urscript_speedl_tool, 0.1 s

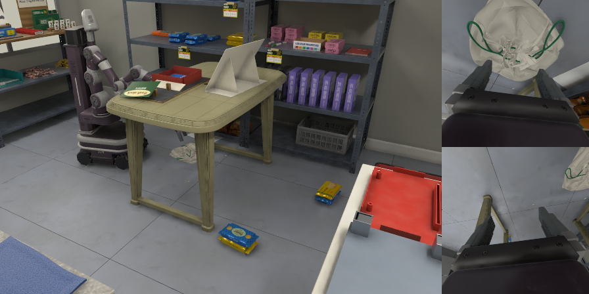R -612 905 2251, 28 95 -15, 49 0 87, 94. L -297 1219 2628, 30 95 -6, 20 0 98, 94. Base. Camera 1370, 0 45 90, 100 -1 0

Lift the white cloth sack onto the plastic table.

speedl(in_tool([0.000, 0.000, 0.000, 0.00, 0.00, 0.00]), a=5) # right
rq_move(0) # right
speedl(in_tool([0.009, -0.012, 0.163, -0.01, -0.04, 0.04]), a=5) # left
rq_move(0) # left
set_base([0.000, 0.000, 0.00])
